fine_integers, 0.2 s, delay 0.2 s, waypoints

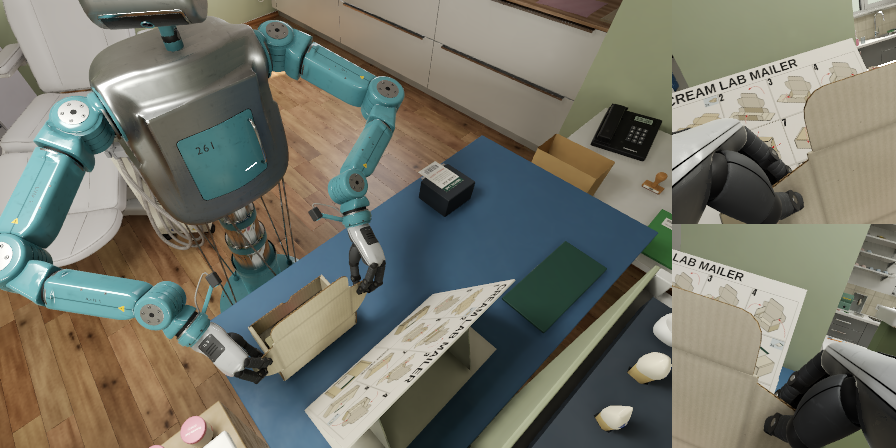R 582 -201 158, 21 45 -87, 98 -9 19, 0, tips 16 39 124, 22 51 125, 5 52 125. L 579 51 159, 21 -44 -87, -98 -10 -18, 0, tips 15 -39 123, 20 -51 125, 4 -51 125. Base. Camera 902 -220 898, -52 36 -77, 62 78 -6
58184,-20105,15842,-20713,-19859,-7023,0,1564,3937,12364,2208,5095,12535,480,5182,12484,57908,5076,15876,20878,-19713,7000,0,1525,-3923,12350,2045,-5122,12476,402,-5124,12514,0,0,0

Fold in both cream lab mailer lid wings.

58196,-20125,15903,-20804,-19779,-7053,0,1862,6582,11089,1870,3195,11602,510,4258,11969,57922,5100,15918,20835,-19781,6968,0,1827,-6524,11074,1909,-3329,11577,477,-4107,11946,21,13,0
